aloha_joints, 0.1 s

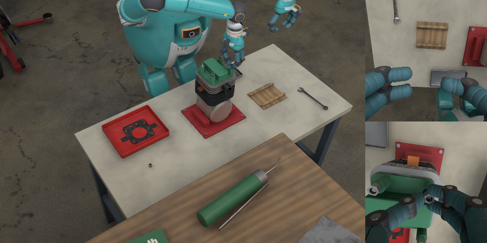R joints 151 43 -111 101 130 -69 61, 433 -9 300, 0 0 -100, 98 17 0, 1, tips 0 -9 145, 12 9 145, -12 8 146. L joints 122 85 -73 114 -65 99 -32, 423 248 351, 1 0 -100, -1 -100 0, 32, tips 0 25 129, 12 -24 130, -12 -24 130. Torso joints 421. Base. Camera 1367 -857 1374, -55 37 -75, 56 83 -1
[2.128, 1.484, -1.276, 1.987, -1.141, 1.730, -0.559, 0.25, 0.000, 0.025, 0.129, 0.012, -0.024, 0.130, -0.012, -0.024, 0.130, 2.629, 0.759, -1.932, 1.755, 2.269, -1.200, 1.057, 0.01, 0.000, -0.009, 0.145, 0.012, 0.009, 0.145, -0.012, 0.008, 0.146, 0.421, 0.000, 0.000, 0.000]

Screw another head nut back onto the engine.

[2.131, 1.485, -1.274, 1.987, -1.140, 1.732, -0.559, 0.25, 0.000, 0.026, 0.130, 0.012, -0.024, 0.130, -0.012, -0.024, 0.130, 2.657, 0.744, -1.966, 1.753, 2.300, -1.177, 1.530, 0.00, 0.000, -0.002, 0.142, 0.012, 0.005, 0.144, -0.012, 0.002, 0.143, 0.421, 0.000, 0.000, 0.000]
